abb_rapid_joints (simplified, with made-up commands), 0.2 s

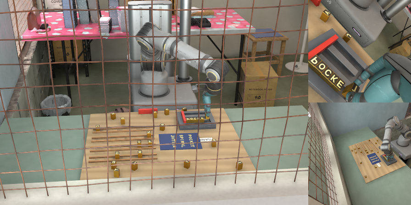R joints 17 47 62 84 -20 92 -133, 406 177 70, 16 1 -99, -99 3 -16, 5, tips 13 26 104, 14 50 105, 6 38 53. Torso joints 485. Base. Camera 1625 -118 743, -89 7 -45, 8 100 -1
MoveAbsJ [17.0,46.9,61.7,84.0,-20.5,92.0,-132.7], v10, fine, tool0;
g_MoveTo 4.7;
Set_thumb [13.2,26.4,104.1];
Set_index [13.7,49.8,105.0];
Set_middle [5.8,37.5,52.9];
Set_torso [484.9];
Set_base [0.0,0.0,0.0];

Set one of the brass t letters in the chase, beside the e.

MoveAbsJ [17.2,47.6,61.4,84.3,-20.4,91.0,-132.8], v30, fine, tool0;
g_MoveTo 0.0;
Set_thumb [14.7,38.2,100.7];
Set_index [15.0,39.0,101.3];
Set_middle [5.8,37.1,53.2];
Set_base [-0.1,-0.1,0.0];
